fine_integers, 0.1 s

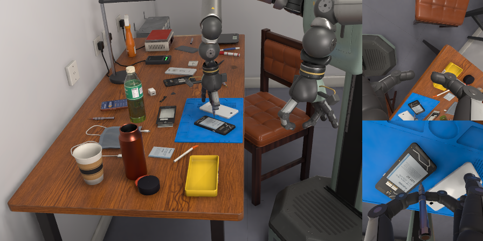R 477 -203 60, -4 0 -100, -23 -97 0, 5, tips 0 -13 129, 23 81 144, 0 10 130, -23 81 144. L 473 287 217, 18 1 -98, 98 -2 18, 26, tips 0 23 129, 23 -102 129, 0 -21 131, -23 -102 129. Base. Camera 1066 996 770, -30 -81 -49, -92 39 -8
47699,-20292,5954,-31201,3598,571,510,0,-1293,12887,2303,8100,14428,0,987,13049,-2303,8101,14427,47294,28700,21688,21482,21092,2076,2612,0,2308,12910,2303,-10236,12906,0,-2074,13113,-2303,-10232,12927,0,0,0

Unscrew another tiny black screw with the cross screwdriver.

47899,-20360,5788,-31183,-4618,705,0,0,784,11289,2303,8152,14386,0,-2310,9847,-2303,8152,14387,47325,28683,21715,21481,21089,2071,2654,0,2361,12916,2303,-10206,12906,0,-2085,13104,-2303,-10236,12925,4,0,1
